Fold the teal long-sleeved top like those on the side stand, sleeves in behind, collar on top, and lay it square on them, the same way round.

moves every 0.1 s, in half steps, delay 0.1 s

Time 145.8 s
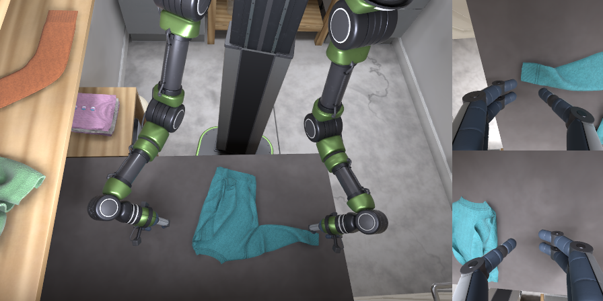C565 R457767303521598499402521505036t500473646i512526647m488526647e464716384 L605778302500600500401500510034t500526646i512475647m488475647e597723383

L504564485498518499500t500497499m500503499
L504558488498516499500t500494498i500505499m500505499
L503548492498512499500t500499500i500501500m500501500
L502536497t500501500
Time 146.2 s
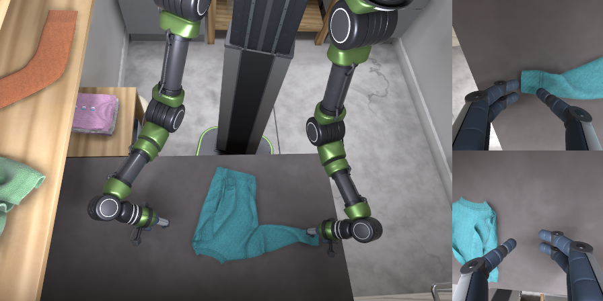C565 R457767303521598499402521505036t500473646i512526647m488526647e464716384 L605788300500600500402500520026t500522645i512478646m488479646e598722379

L500526500t500502501
L499516502m500499500
L499510502
Lt500501501
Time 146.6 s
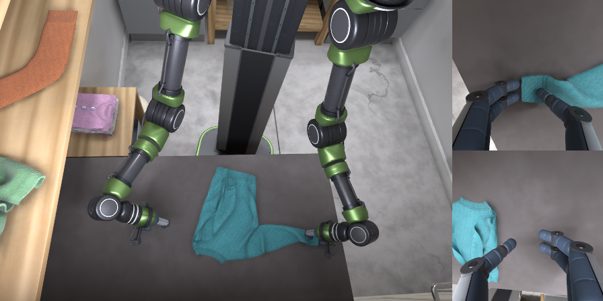C565 R457767303521598499402521505036t500473646i512526647m488526647e464716384 L606793299500600500403500523026t500522645i512479646m488479646e598721377

hold
L502504501t500502501
hold
Lt500503501
Lt500502501
Lt500498500i500502500m500502500
